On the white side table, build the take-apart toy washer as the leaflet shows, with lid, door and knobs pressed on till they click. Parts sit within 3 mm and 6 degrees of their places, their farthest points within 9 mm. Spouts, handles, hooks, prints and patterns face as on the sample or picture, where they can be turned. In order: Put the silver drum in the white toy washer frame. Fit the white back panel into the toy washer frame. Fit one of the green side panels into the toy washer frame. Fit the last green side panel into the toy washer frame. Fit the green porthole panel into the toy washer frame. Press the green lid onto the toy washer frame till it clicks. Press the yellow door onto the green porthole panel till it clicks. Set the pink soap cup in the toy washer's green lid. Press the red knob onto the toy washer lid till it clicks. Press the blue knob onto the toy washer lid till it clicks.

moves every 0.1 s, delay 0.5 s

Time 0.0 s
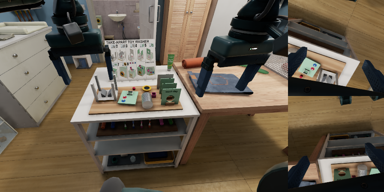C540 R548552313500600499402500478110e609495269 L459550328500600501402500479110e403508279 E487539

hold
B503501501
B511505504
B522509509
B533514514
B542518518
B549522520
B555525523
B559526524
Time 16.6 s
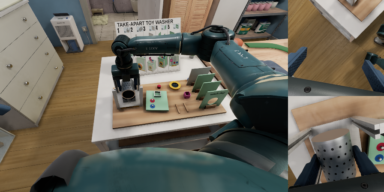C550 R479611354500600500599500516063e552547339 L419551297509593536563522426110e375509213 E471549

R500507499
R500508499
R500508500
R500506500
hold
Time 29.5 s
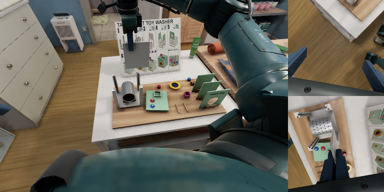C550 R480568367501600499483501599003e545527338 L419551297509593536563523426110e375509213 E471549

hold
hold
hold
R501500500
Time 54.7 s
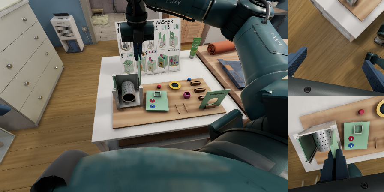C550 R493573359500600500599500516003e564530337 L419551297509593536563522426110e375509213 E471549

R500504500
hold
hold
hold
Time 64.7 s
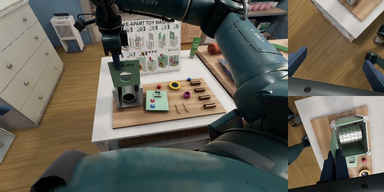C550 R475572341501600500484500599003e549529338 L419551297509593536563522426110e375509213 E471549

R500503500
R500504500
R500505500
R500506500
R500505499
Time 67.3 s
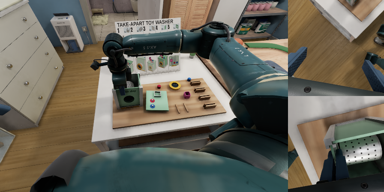C550 R475604340500600500483500599003e551545339 L419551297509593536563522426110e375509213 E471549

hold
hold
hold
R500498500
R500491500
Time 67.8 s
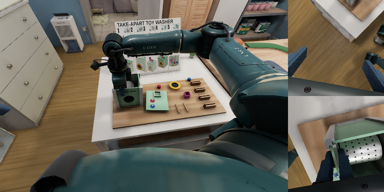C550 R475604340500600500483500599020e551545339 L419551297509593536563522426110e375509213 E471549

R500482500500501500500
R503475501500503500500
R507473503500507500527
R515478506500515500500
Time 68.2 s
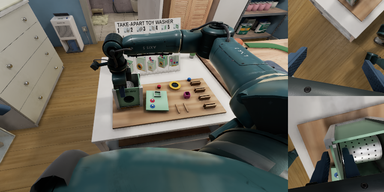C550 R475604340500600500483500599026e551545339 L419551297509593536563522426110e375509213 E471549

R522485510500522500500
R528491512500526500500e528494496
R531494514500528500500e528495495
R532497514500529500500e528498494
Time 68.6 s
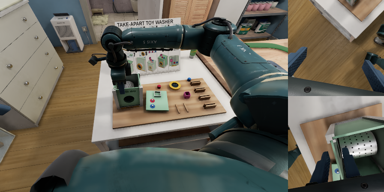C550 R476596341500600500487500599026e552540339 L419551297509593536563522426110e375509213 E471549

R532499514500529500500e529499492
R532501514500529500500e526500492
R531503514499529500500e525502491
R531508514499529500500e525502490
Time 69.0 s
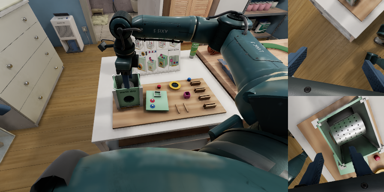C550 R486590345499600500519500598053e563538337 L419551297509593536563522426110e375508213 E471549

R530514513500529499500
R526519512500529499500
R522524510500529500500
R517530507500529500500
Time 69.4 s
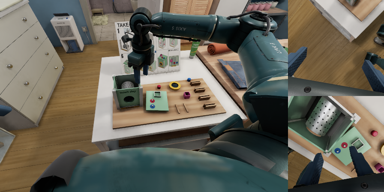C550 R498590350499600500555500584053e572538335 L419551296509593536563522426110e375509213 E471549

R512532505500529500500
R508532504500527500500
R505530502500523499500
R502525500500515499500
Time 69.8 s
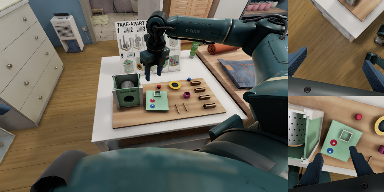C550 R511596356500600500588501548053e583541330 L419550297509593536563523426110e375509213 E471549

R500518500501508500500
R500509500
hold
hold
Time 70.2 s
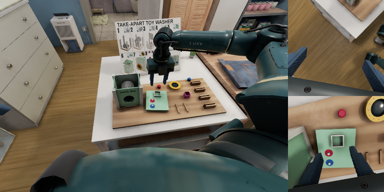C550 R516610358499600499600501509053e585545329 L419550297509593536563522426110e375509213 E471549

hold
R500507500
R500514500
R500519500
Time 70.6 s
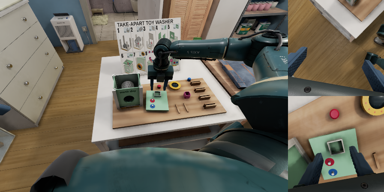C550 R516616358500600500600500498053e585547329 L419550297509593536563522426110e375509213 E471549

R500520500
R500516499
R500511499
hold
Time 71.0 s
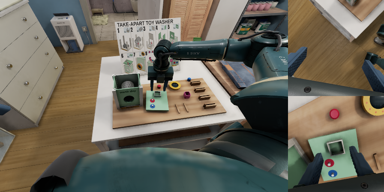C550 R516618358500600500600500498053e585547329 L419550297509593536563522426110e375509213 E471549

hold
R500500501500500500460
R500500501500500500460
R500500500500500500460
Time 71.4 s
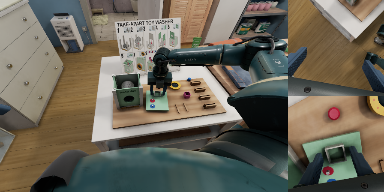C550 R516626358500600500600500498053e583550329 L419550297509593536563522426110e375509213 E471549

R500500499500500500460
hold
R500500500
hold
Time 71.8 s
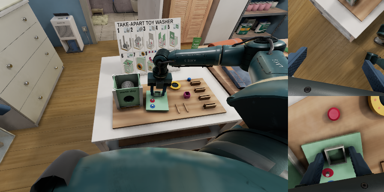C550 R516626358500600500600500498040e583550329 L419550297509593536563522426110e375509213 E471549

hold
R500494500
R500487500500499500500
R501479500500494500500e502490500
R501473500499489500500e505486499
R503464500499481500500
R504457500500473500500
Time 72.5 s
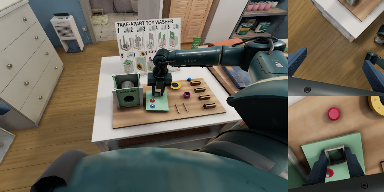C550 R516626358500600500600500498034e583550329 L419550297509593536563522426110e375509213 E471549

R505453500500469500500
R503453500500469500500
R494456499499470500500
R482462498499470500500
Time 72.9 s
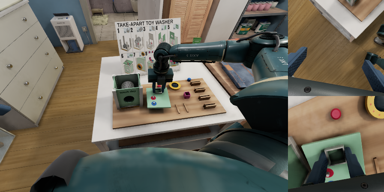C550 R517618358500600500600500506034e585547329 L419551297509593536563522426110e375509213 E471549

R469471497500470500500
R459481496500469500500
R453490495500468500500e462492516
R452495495500469500500
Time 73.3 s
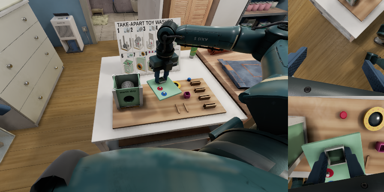C550 R518599358500600500588500547034e588541327 L419551297509593536563522426110e375509213 E471549

R452498495500469500500
R452501495500469500500
R453503495501470501500
R456504495501472501500
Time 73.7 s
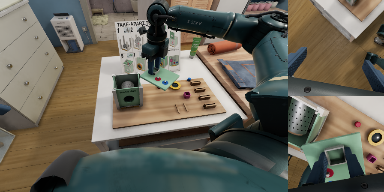C550 R504586357500600499554501584034e573536334 L419550297509593536563522426110e375509213 E471549

R466508496500479500500
R477510498500488500500
R489510499
R497509500
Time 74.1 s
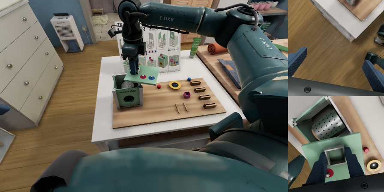C550 R486585355501600499516501599034e559535338 L419550297509593536563523426110e375508213 E471549

R500506500500500500500
hold
hold
hold
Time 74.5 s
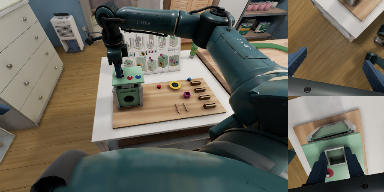C550 R471588353500600500484500599034e545537339 L419550297509593536563522426110e375508213 E471549

R500501500
R499503499
R499505499
R500505499
R500504500
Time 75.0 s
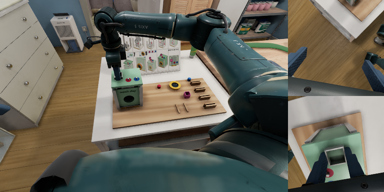C550 R470591353500600500484500599034e544538339 L419550297509593536563522426110e375508213 E471549

R500504500
R500505500
R500505500
R500507500
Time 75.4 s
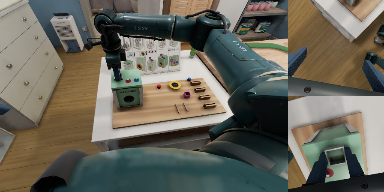C550 R470592353500600500484500599034e544539339 L419550297509593536563522426110e375508213 E471549

R500509500
R500510500
R500512500
hold
